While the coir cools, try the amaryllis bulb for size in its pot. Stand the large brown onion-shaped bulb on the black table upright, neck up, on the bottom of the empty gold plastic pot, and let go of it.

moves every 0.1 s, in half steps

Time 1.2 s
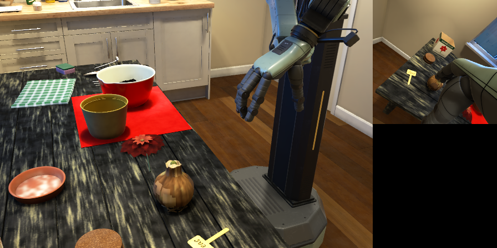C527 R546590442500600500406500467115t519487648i527625649m505626650r484626645e575581528

hold
R487502500500498500500t500503501i500496501m500496500r500496500
R467506500500494500500t500507501i500493501m500493500r500493500
R443510501500490500500t500510501i500491500m500490500r500491500
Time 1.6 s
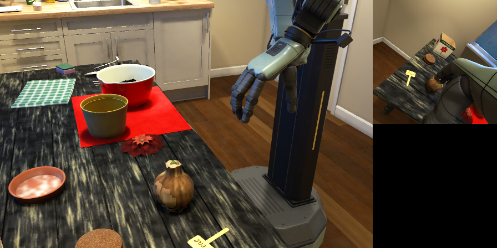C527 R541591442500600500407500464107t520493649i527619650m505620650r484620645e573582528

R426514498500486500500t500510500i500491500m500490500r500490500
R415518499500484500500t500510500i500491500m500490500r500490500
R409520499500482500500t500510500i500490500m500490500r500489500
R406524498498482501500t500501500i500500499m500499500r500494500
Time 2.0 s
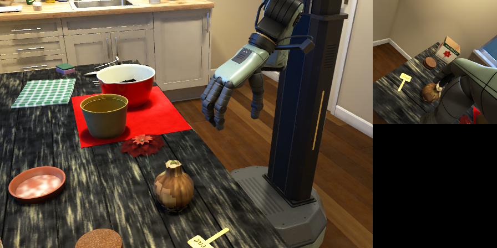C527 R522595442500600501412500452082t520505649i527606650m505607650r484607645e563583531

R406526498498484501500t500510500i500495500m500497500r500495500
R407528500498482501500t500501500i500498500r500499500
R409532499497482499500t500503500i500495500m500495500r500497500
R412540498498482501500t500505500i500496500m500498500r500498500
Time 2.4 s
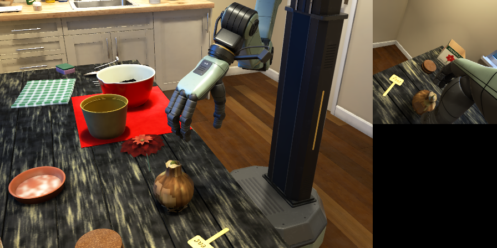C527 R501602441501600501420501440076t520509649i527603650m505604650r484604645e551584534

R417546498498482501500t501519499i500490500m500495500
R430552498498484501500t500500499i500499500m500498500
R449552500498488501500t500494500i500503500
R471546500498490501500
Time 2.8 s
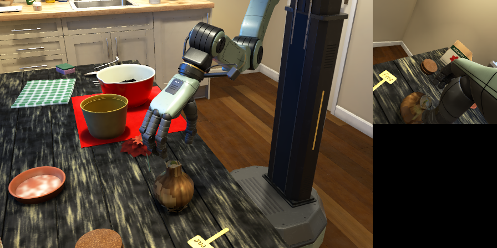C527 R488612441500600501427501432068t520514649i527600650m505602650r484603645e543583537

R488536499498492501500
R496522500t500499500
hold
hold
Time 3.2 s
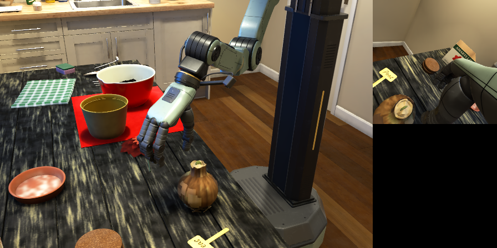C527 R486618441500600500429500430072t520511649i527602650m505602650r484603645e542584539

hold
R504500500
R522500500500498500500
R542500500500496500500
